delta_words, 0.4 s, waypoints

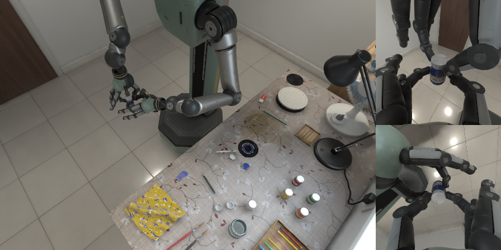R -274 795 681, 0 100 0, -89 0 -46, 24, tips 0 -22 144, 23 89 140, 0 20 146, -23 78 145. L -271 828 681, -91 30 29, 31 1 95, 27, tips 0 23 144, 23 -78 145, 0 -21 146, -23 -78 145. Camera 965, 0 83 55, 100 0 0

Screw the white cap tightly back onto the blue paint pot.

R right 1 down 2 close 15t500514495i500500500m500479492r500500500 L right 0 close 15t500473488i500500500m500540478r500499500
